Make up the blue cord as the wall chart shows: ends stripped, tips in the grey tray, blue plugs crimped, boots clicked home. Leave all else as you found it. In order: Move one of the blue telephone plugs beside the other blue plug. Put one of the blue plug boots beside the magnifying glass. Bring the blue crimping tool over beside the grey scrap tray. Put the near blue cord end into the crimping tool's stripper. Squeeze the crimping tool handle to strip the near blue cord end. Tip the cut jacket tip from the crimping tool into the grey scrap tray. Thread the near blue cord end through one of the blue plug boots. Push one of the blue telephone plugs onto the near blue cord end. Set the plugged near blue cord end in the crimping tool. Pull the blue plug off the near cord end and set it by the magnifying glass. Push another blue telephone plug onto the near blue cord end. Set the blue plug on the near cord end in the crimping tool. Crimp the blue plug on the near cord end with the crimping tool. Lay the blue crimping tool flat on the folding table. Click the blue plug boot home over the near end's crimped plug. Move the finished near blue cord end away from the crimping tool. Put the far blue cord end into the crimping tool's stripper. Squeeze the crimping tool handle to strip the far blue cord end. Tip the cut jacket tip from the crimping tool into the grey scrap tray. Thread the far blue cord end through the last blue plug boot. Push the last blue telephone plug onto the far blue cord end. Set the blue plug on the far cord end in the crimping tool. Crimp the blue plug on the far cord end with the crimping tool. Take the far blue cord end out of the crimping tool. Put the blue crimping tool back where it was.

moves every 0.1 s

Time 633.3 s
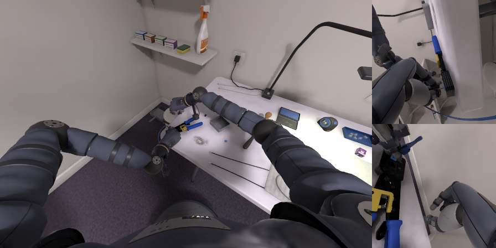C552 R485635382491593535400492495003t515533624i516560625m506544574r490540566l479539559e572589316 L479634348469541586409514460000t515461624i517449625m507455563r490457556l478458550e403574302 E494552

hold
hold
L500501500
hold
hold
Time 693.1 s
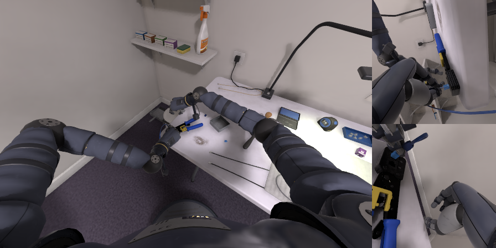C552 R485635382490593535401491495011t515528624i515566625m507544574r490540566l478539559e573588317 L478631348469541586409514460000t517461624i518449626m507455563r490457556l478458551e402572302 E494552

hold
hold
hold
hold
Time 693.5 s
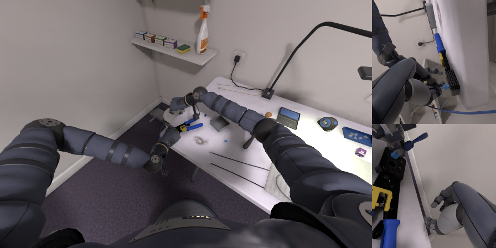C552 R485635382490593535401491495011t515528624i515566625m507544574r490540566l478539559e573588317 L478631348469541586409514460000t517461624i518449626m507455563r490457556l478458551e401572302 E494552

hold
hold
hold
hold
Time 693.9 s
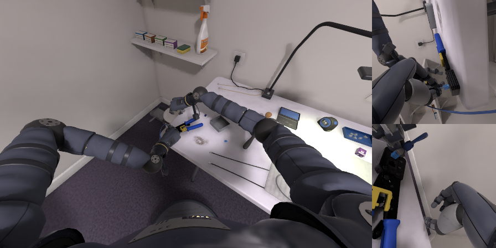C552 R485635382490593535401491495011t515528624i515566625m507544574r490540566l478539559e573588317 L478631348469541586409514460000t517461624i518449626m507455563r490457556l478458551e401572302 E494552

hold
hold
hold
hold
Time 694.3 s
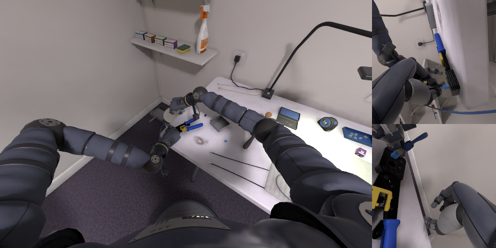C552 R485635382490593535401491495011t515528624i515566625m507544574r490540566l478539559e573588317 L478631348469541586409514460000t517461624i518449626m507455563r490457556l478458551e401572302 E494552

hold
hold
hold
hold
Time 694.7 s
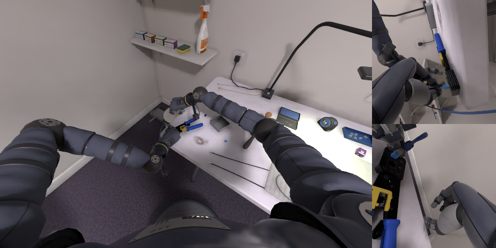C552 R485635382490593535401491495011t515528624i515566625m507544574r490540566l478539559e573588317 L478631348469541586409514460000t517461624i518449626m507455563r490457556l478458551e401572302 E494552

hold
hold
hold
hold
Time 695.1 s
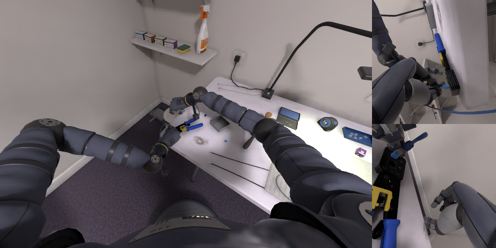C552 R485635382490593535401491495011t515528624i515566625m507544574r490540566l478539559e572588317 L478631348469541586409514460000t517461624i518449626m507455563r490457556l478458551e401572302 E494552

hold
hold
hold
hold
